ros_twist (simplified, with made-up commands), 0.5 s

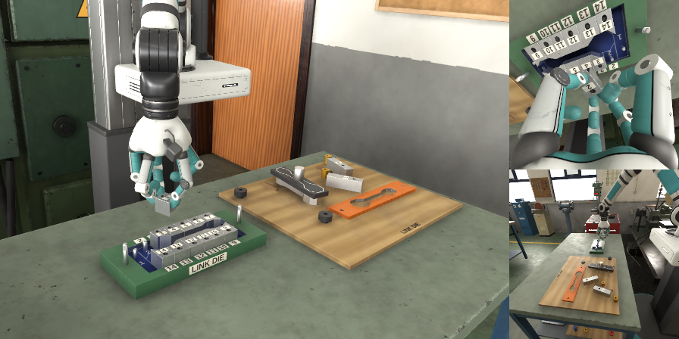R 496 -289 102, -1 0 -100, -96 -28 0, 18, tips 0 -26 147, 26 -8 108, 7 10 148, -7 9 147, -25 -9 108. Base. Camera 1150 -684 457, -68 64 -36, 67 74 6

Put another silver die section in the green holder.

twist: {linear: {x: 0.022, y: -0.090, z: -0.048}, angular: {x: 0.00, y: -0.01, z: -0.44}}
gripper: {position: 0.003}
thumb: {thumb_x: 0.000, thumb_y: 0.000, thumb_z: 0.000}
index: {index_x: 0.000, index_y: 0.000, index_z: 0.000}
middle: {middle_x: 0.000, middle_y: 0.000, middle_z: 0.000}
ring: {ring_x: 0.000, ring_y: 0.000, ring_z: 0.000}
little: {little_x: 0.000, little_y: 0.000, little_z: 0.000}
cmd_vel: {linear: {x: 0.000, y: 0.000}, angular: {z: 0.000}}
